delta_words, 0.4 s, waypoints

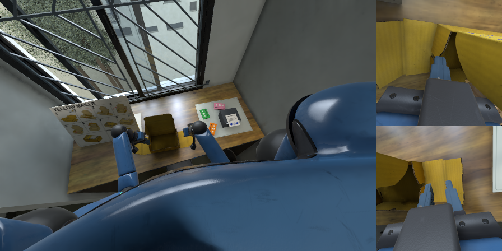R -4 768 329, -25 93 29, 96 18 23, 26. L -265 806 283, 38 92 8, 90 -39 17, 0. Base. Camera 865, 0 89 45, 100 0 0

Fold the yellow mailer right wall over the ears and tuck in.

R right 70 down 36 away 10 tipnear 15 ccw 2 tipleft 6 L right 1 down 9 near 1 tipnear 1 open 4 B500500500
